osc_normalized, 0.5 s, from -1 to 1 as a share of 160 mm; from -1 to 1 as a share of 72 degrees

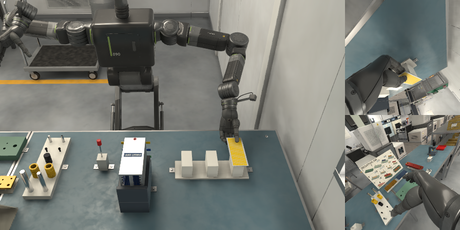R 378 -394 343, 69 36 -62, 44 -90 -2, 96, tips 15 -12 123, 21 106 124, 4 106 125, -13 107 122, -28 104 102. L 592 474 81, 100 -1 0, 0 0 100, 0, tips 16 -43 124, 22 -54 125, 5 -55 126, -13 -56 122, -27 -57 110. Base. Camera 1498 210 966, -77 1 -64, 2 100 -1

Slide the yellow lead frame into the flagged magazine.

[-0.011, 0.001, 0.004, 0.000, 0.000, 0.000, -1.00, 0.000, 0.000, 0.000, 0.000, 0.000, 0.000, 0.000, 0.000, 0.000, 0.000, 0.000, 0.000, 0.000, 0.000, 0.000, -0.345, -0.394, 0.182, 0.000, 0.000, 0.000, 0.99, 0.000, 0.000, 0.000, 0.000, 0.000, 0.000, 0.000, 0.000, 0.000, 0.000, 0.000, 0.000, 0.000, 0.000, 0.000, 0.000, 0.000, 0.000]
